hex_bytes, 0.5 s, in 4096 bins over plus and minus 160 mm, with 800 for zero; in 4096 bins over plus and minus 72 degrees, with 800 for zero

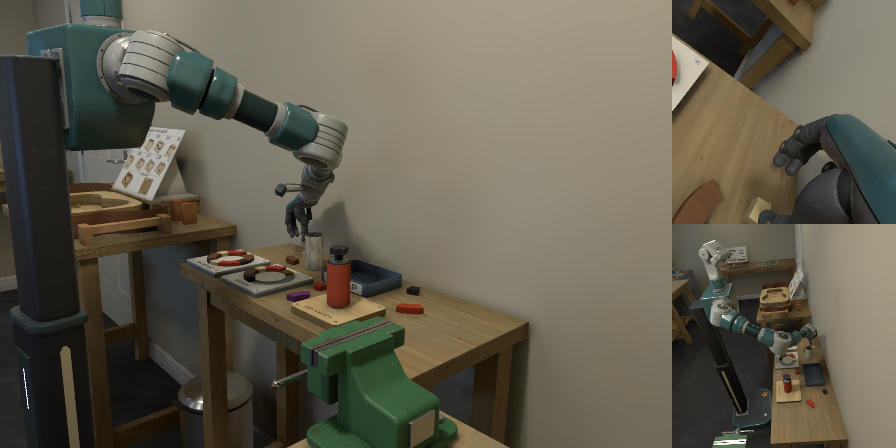R -102 364 1497, 7 99 11, -54 -6 84, 41, tips 15 19 124, 24 75 125, 7 75 126, -10 40 66, -22 39 60. Camera 432, 0 22 98, 100 -1 0

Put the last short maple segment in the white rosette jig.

7387B790A81384377593A800800800800800800800800800800800800800800800
